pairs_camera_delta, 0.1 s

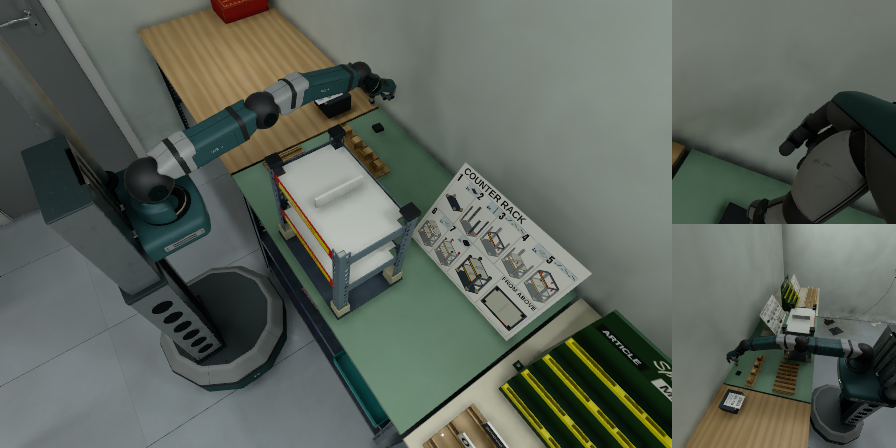R 168 -458 1420, -3 30 95, 93 -34 14, 33, tips 15 13 124, 15 80 126, 7 43 74. Base. Camera 1908, 0 -54 -84

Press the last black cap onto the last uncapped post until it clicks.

position x=+0 y=+10 z=+15 rotation rx=+0.0 ry=-0.1 rz=+0.0 grip=+1 thumb thumb_x=+0 thumb_y=+0 thumb_z=+0 middle middle_x=+0 middle_y=+0 middle_z=+0 | base forward=+0 left=+0 turn_left=+0.0
